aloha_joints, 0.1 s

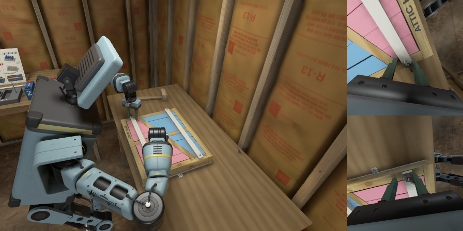R joints 111 56 -80 127 90 -96 -17, 403 -232 83, 0 0 -100, -100 3 0, 42. L joints 109 55 -78 128 90 -97 121, 398 227 82, 0 0 -100, -75 66 0, 42. Torso joints 402. Base. Camera 203 -805 843, 35 73 -59, 91 -40 4
[1.907, 0.964, -1.361, 2.234, 1.571, -1.698, 2.106, 0.38, 1.935, 0.971, -1.390, 2.215, 1.579, -1.680, -0.302, 0.38, 0.402, 0.000, 0.000, 0.000]

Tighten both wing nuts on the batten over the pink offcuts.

[1.902, 0.984, -1.356, 2.233, 1.569, -1.699, 2.137, 0.38, 1.931, 0.961, -1.389, 2.235, 1.575, -1.678, -0.325, 0.38, 0.402, 0.000, 0.000, 0.000]
